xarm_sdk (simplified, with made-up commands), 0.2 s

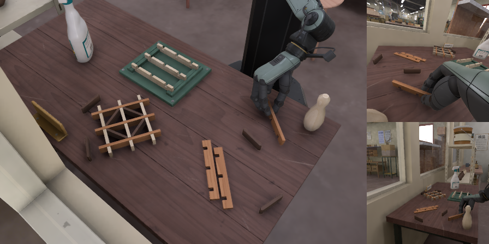R 511 185 24, 37 24 -90, 64 -76 6, 6, tips 20 41 149, 32 66 150, 8 67 150, -13 48 80. Base. Camera 1151 296 777, -50 -33 -80, -52 85 -2
arm.set_servo_cartesian([510.6, 185.2, 24.0, 176.2, -25.6, 41.8])
arm.set_gripper_position(47)
arm.move_thumb(19.6, 40.8, 149.0)
arm.move_index(31.5, 65.7, 150.2)
arm.move_middle(8.1, 66.7, 149.7)
arm.move_ring(-13.2, 48.2, 79.5)
base.move(0.0, 0.0, 0.0)

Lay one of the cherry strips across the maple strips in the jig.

arm.set_servo_cartesian([510.6, 185.2, 25.0, 176.1, -25.6, 41.9])
arm.set_gripper_position(36)
arm.move_thumb(19.6, 42.8, 149.0)
arm.move_index(30.5, 63.7, 150.2)
arm.move_middle(8.1, 67.7, 149.7)
arm.move_ring(-13.2, 48.0, 79.5)
base.move(-0.1, 0.0, 0.0)
